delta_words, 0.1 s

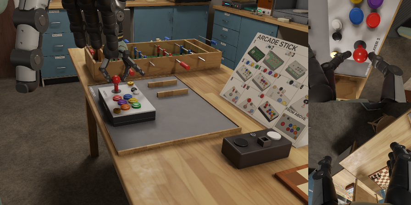R -93 90 310, 0 100 0, 23 0 97, 126, tips 0 -75 145, 23 74 147, 0 74 147, -23 74 147. L -136 395 1025, 0 100 -1, -88 -1 -48, 37, tips 0 28 145, 23 -103 129, 0 -26 147, -23 -102 129. Base. Camera 507, 1 44 90, 100 -2 0

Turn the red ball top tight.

R right 0 L right 0 cw 1 close 4t500497500i500500500m500503500r500500500 B500500500
